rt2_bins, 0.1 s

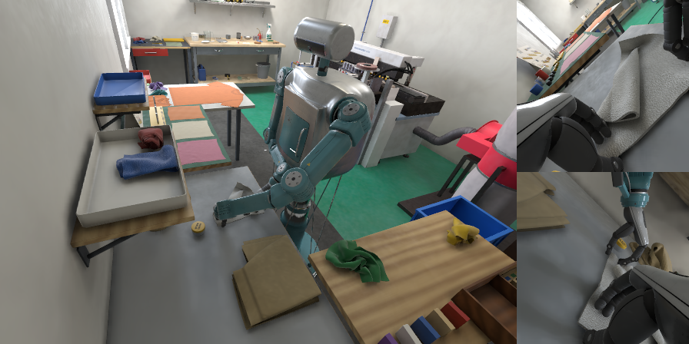R 280 81 17, 7 0 -100, 100 -1 7, 30, tips 15 22 124, 21 68 125, 4 67 125. L 478 96 17, 0 -7 -100, -5 100 -7, 30, tips 15 -23 125, 21 -68 126, 4 -68 125. Base. Camera 668 834 860, -35 -73 -59, -92 38 7

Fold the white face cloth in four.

0 129 128 128 127 124 128 199 128 128 128 128 127 128 128 127 128 128 127 128 128 128 128 200 128 128 128 128 129 128 128 129 128 128 128 128
